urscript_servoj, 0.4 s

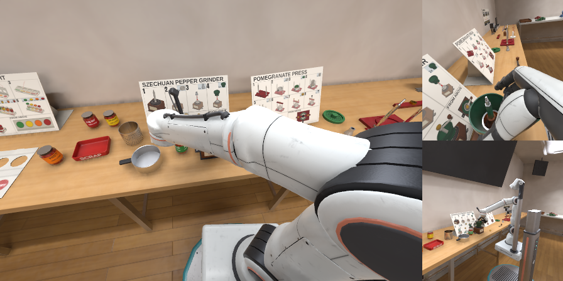R joints -45 -6 125 -82 89 145, 518 144 957, 66 2 -75, 3 -100 0, 98, tips 22 -15 175, 22 146 177, 8 62 106, -14 58 93, -31 56 84. Torso joints 361. Base. Head -1 48. Camera 19 156 1426, 67 -1 -74, -2 -100 0
servoj([-0.7893, -0.1003, 2.1840, -1.4320, 1.5453, 2.5304])
rq_move(71)
set_thumb([0.022, -0.015, 0.175])
set_index([0.022, 0.146, 0.177])
set_middle([0.008, 0.062, 0.106])
set_ring([-0.014, 0.058, 0.093])
set_little([-0.031, 0.056, 0.084])
set_torso([0.361])
set_base([0.000, 0.000, 0.0000])
set_head([-0.0170, 0.8393])

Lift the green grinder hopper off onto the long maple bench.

rq_move(126)
set_thumb([0.021, 0.008, 0.177])
set_index([0.021, 0.128, 0.178])
set_little([-0.030, 0.056, 0.084])
set_base([0.000, 0.000, -0.0004])
